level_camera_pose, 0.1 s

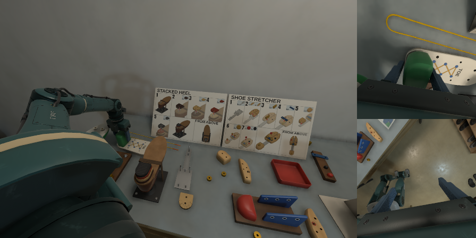R 455 187 -185, 0 100 0, 73 0 -68, 110. L -315 533 594, 0 100 -1, 95 0 -31, 65. Base. Head 43 34. Camera 587, 0 56 83, 100 0 0
R614547204500600500573500432110 L421633398500600499595500469065 B500500500 E500500

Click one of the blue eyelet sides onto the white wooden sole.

L421631398
